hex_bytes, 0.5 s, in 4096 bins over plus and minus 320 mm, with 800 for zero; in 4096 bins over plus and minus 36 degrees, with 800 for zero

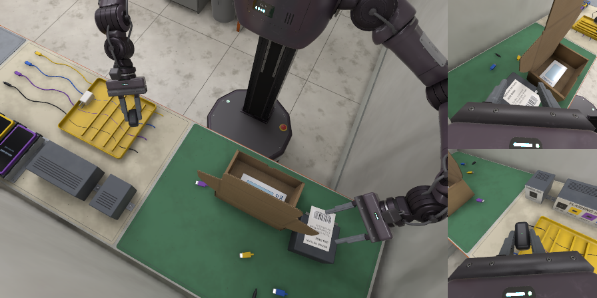R -251 799 429, 11 68 -72, -99 0 -15, 30. L 332 732 83, -73 66 -16, -21 0 98, 65. Base. Camera 910, 5 93 37, 100 -5 0

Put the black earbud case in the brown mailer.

987515907ADD7F354AC8F7FE7FF7FF80080080068A800800800
